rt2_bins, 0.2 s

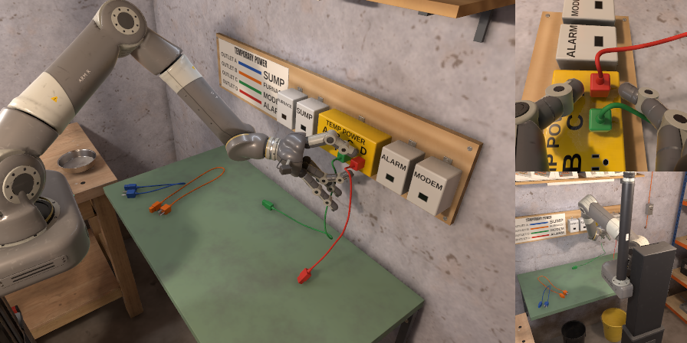R 769 -171 359, 65 -76 -5, -3 4 -100, 40, tips 0 -33 176, 30 122 159, 0 31 178, -30 120 161. Camera 150 -733 887, 44 70 -57, 84 -54 -1

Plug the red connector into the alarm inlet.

0 110 141 128 131 129 128 185 128 129 128 128 128 128 128 126 127 128 129 127
